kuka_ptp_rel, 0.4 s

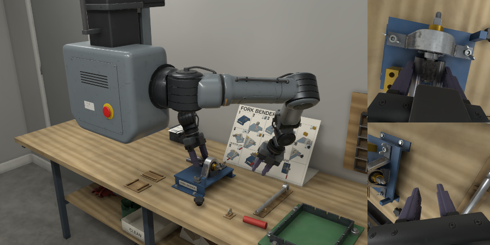R joints 88 42 -125 84 -32 23 -72, 521 -206 107, 0 49 -87, 49 -76 -43, 34. L joints 66 32 -92 91 -56 -8 53, 462 57 90, 0 -37 -93, -100 0 0, 59. Torso joints 568. Base. Camera -702 -908 818, 70 63 -34, 67 -75 -3

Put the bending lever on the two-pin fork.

R: PTP_REL {A1 1.42, A2 -5.73, A3 -0.46, A4 -5.72, A5 -13.19, A6 -7.49, A7 14.16}
L: PTP_REL {A1 0.04, A2 0.03, A3 0.03, A4 0.12, A5 -0.07, A6 0.00, A7 0.09}
L: GRIP(47.4)
